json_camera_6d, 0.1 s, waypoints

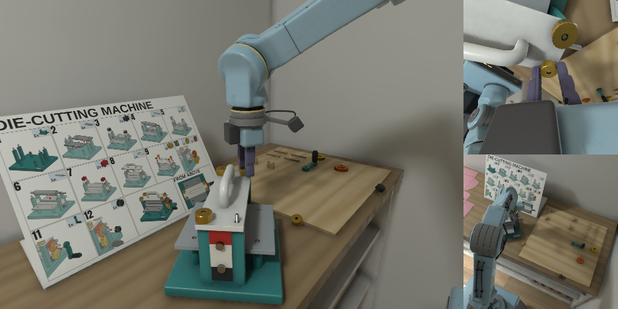R 33 29 516, 3 95 32, -34 -29 90, 24. Base. Camera 336, -3 -95 -32
{"arm": {"position": [0.033, 0.029, 0.516], "rotation": [-0.940, 0.135, -0.314, -0.341, -0.288, 0.895], "gripper": 0.024}, "base": [0.000, 0.000, 0.000]}

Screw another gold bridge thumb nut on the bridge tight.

{"arm": {"position": [0.025, 0.029, 0.517], "rotation": [-0.956, -0.066, 0.285, 0.291, -0.310, 0.905], "gripper": 0.017}, "base": [0.000, 0.000, 0.001]}
